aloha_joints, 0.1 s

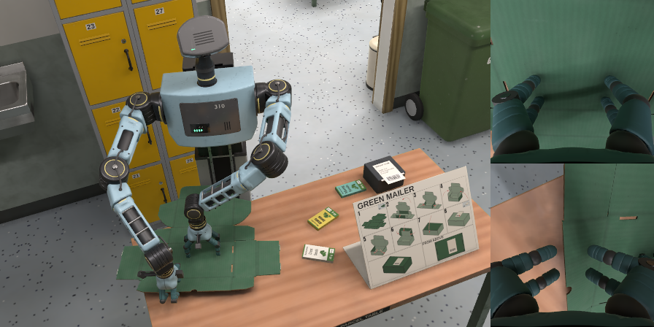R joints 77 22 -111 57 -79 70 37, 522 -172 828, -16 1 -99, -98 6 16, 36, tips 19 -26 111, 19 26 110, -19 26 110, -19 -25 110. L joints 81 -6 -122 82 -96 59 1, 353 -75 816, 1 0 -100, -2 -100 0, 91, tips 19 54 131, 19 -53 131, -19 -53 131, -19 54 131. Torso joints 763. Base. Camera 1525 137 2223, -76 -2 -65, 4 100 -8
[1.420, -0.106, -2.124, 1.434, -1.669, 1.022, 0.020, 0.81, 0.019, 0.054, 0.131, 0.019, -0.053, 0.131, -0.019, -0.053, 0.131, -0.019, 0.054, 0.131, 1.352, 0.377, -1.939, 0.993, -1.381, 1.213, 0.650, 0.32, 0.019, -0.026, 0.111, 0.019, 0.026, 0.110, -0.019, 0.026, 0.110, -0.019, -0.025, 0.110, 0.763, 0.000, 0.000, 0.000]

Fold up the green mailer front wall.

[1.390, -0.110, -2.139, 1.394, -1.676, 1.001, -0.004, 0.80, 0.020, 0.054, 0.131, 0.019, -0.052, 0.132, -0.019, -0.049, 0.132, -0.019, 0.050, 0.132, 1.297, 0.360, -1.940, 0.898, -1.375, 1.196, 0.579, 0.33, 0.019, -0.026, 0.110, 0.019, 0.027, 0.110, -0.019, 0.027, 0.110, -0.019, -0.026, 0.111, 0.762, 0.000, 0.000, 0.000]
